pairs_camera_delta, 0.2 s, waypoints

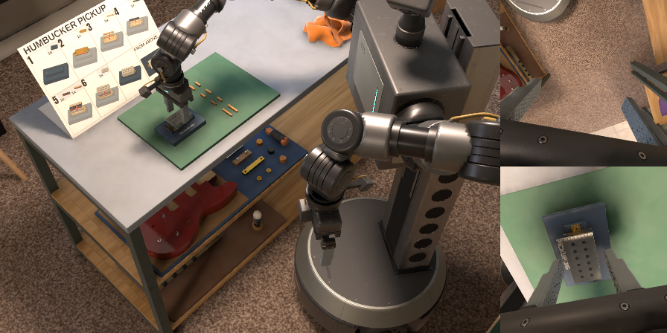R -213 -157 1713, 3 63 78, -72 -53 45, 57. L 140 139 1179, 3 63 78, 13 77 -63, 110. Camera 1301, -3 -63 -78

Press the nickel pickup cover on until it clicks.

R: position x=-1 y=-26 z=-33 | L: position x=+0 y=+0 z=+0
